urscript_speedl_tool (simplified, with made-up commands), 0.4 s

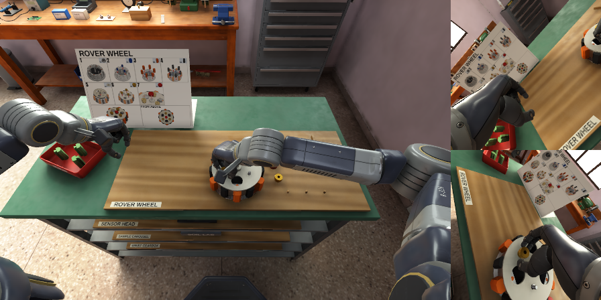R 0 542 340, 1 100 0, -66 1 75, 29, tips 15 25 124, 23 68 125, 6 69 125, -10 43 58, -22 41 53. L -295 464 366, 0 100 0, -26 0 -96, 17, tips 15 -25 124, 15 -69 126, 6 -43 74, -10 -40 66, -21 -39 59. Base. Head 0 52. Camera 637, 0 79 61, 100 0 0

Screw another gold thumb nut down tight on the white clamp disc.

right: speedl(in_tool([0.000, 0.000, 0.001, 0.01, 0.00, -1.42]), a=5)
right: rq_move(178)
right: set_thumb([0.000, 0.000, 0.000])
right: set_index([0.000, 0.003, 0.001])
right: set_middle([0.000, 0.000, 0.000])
right: set_ring([0.000, -0.007, 0.009])
right: set_little([0.002, -0.004, 0.007])
left: speedl(in_tool([0.000, 0.000, 0.000, 0.00, 0.00, 0.00]), a=5)
left: rq_move(210)
left: set_thumb([0.000, 0.000, 0.000])
left: set_index([0.000, 0.000, 0.000])
left: set_middle([0.000, 0.000, 0.000])
left: set_ring([0.000, 0.000, 0.000])
left: set_little([0.000, 0.000, 0.000])
set_base([0.000, 0.000, 0.000])
set_head([0.00, 0.00])
